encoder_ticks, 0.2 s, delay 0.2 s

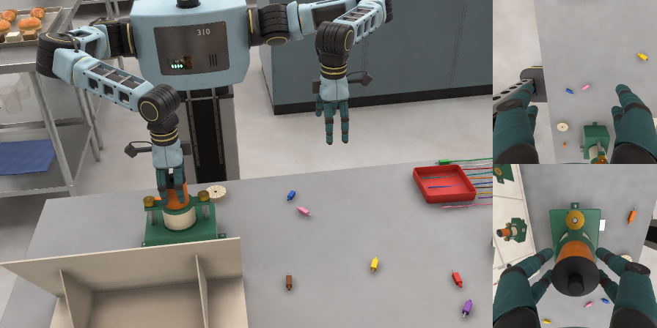R joints 107 18 -110 80 -72 79 57, 520 -61 171, 0 0 -100, -100 -1 0, 59, tips 19 -38 131, 19 37 131, -19 37 131, -19 -37 131. L joints 135 75 -124 115 -76 93 38, 409 331 236, 0 0 -100, 100 0 0, 112, tips 19 66 131, 19 -66 131, -19 -66 131, -19 66 131. Torso joints 688. Base. Camera 1477 76 885, -82 3 -57, 8 99 -6
3261,2258,793,2958,1229,2943,2692,59,19,-38,131,19,37,131,-19,37,131,-19,-37,131,3579,2896,635,3360,1180,3112,2478,112,19,66,131,19,-66,131,-19,-66,131,-19,66,131,688,0,0,2048

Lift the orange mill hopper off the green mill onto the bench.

3259,2258,795,2952,1234,2945,2686,58,19,-36,131,19,36,131,-19,36,131,-19,-36,131,3579,2896,635,3360,1180,3112,2478,112,19,66,131,19,-66,131,-19,-66,131,-19,66,131,688,0,0,2048
